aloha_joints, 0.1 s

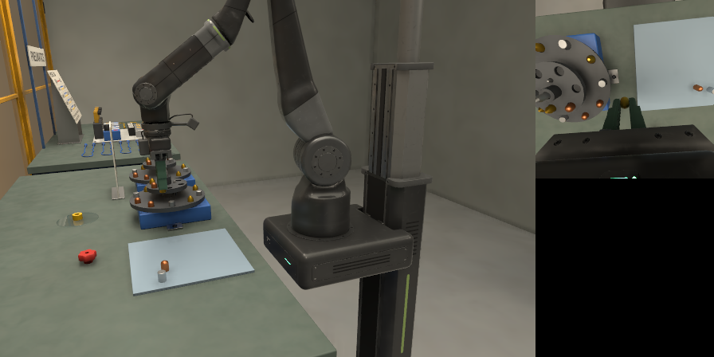R joints 14 24 103 0 53 -14, 419 -152 134, 0 1 -100, 0 100 1, 14. Torso joints 480. Base. Camera 503 847 417, -33 -90 -27, -94 34 -2
[0.237, 0.411, 1.803, 0.007, 0.929, -0.241, 0.13, 0.480, 0.000, 0.000, 0.000]

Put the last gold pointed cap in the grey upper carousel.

[0.374, 0.420, 1.763, -0.004, 0.960, -0.372, 0.08, 0.480, 0.000, 0.000, 0.000]
